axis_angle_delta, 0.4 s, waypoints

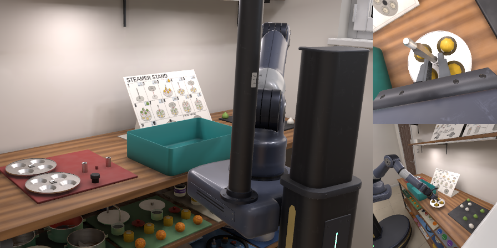R 615 -392 67, 62 5 -79, 8 -100 0, 16. Base. Camera -819 742 543, 84 -48 -26, -49 -87 3

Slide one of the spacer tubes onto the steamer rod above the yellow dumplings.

position: 0.0 0.0 -0.7; rotation: -0.47 -0.40 -0.79 0.1; gripper: 0.0
base: 0.0 0.0 0.0
